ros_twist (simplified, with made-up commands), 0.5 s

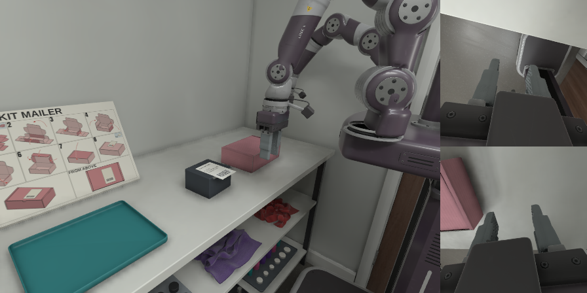R 492 -262 151, 4 14 -99, -2 -99 -14, 50. L 289 277 176, 1 1 -100, -3 -100 -1, 41. Base. Camera 11 887 423, 56 -75 -34, -79 -61 4

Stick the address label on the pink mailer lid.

right_twist: {linear: {x: 0.000, y: 0.000, z: 0.000}, angular: {x: 0.00, y: 0.00, z: 0.00}}
right_gripper: {position: 0.050}
left_twist: {linear: {x: 0.065, y: 0.070, z: -0.073}, angular: {x: 0.07, y: -0.51, z: 0.79}}
left_gripper: {position: 0.041}
cmd_vel: {linear: {x: 0.000, y: 0.000}, angular: {z: 0.000}}
